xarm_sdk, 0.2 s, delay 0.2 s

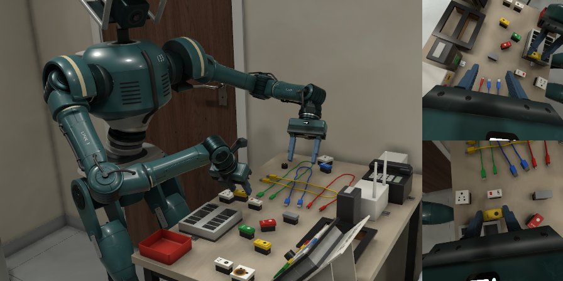R 368 128 95, -13 57 -81, 97 24 1, 43. L 476 287 170, 20 -57 -79, -94 -34 0, 60. Base. Camera 1262 -824 691, -69 65 -32, 70 71 -6
right.set_servo_cartesian([367.6, 127.6, 94.9, 179.4, -36.0, 104.2])
right.set_gripper_position(336)
left.set_servo_cartesian([476.4, 287.1, 170.0, 179.7, -37.5, -70.2])
left.set_gripper_position(465)
base.move(0.0, 0.0, 0.0)

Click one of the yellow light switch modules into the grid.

right.set_servo_cartesian([303.4, 63.5, 91.3, 180.2, -36.1, 101.4])
right.set_gripper_position(260)
left.set_servo_cartesian([476.3, 287.1, 169.9, 179.7, -37.5, -70.1])
base.move(-0.1, 0.0, 0.0)
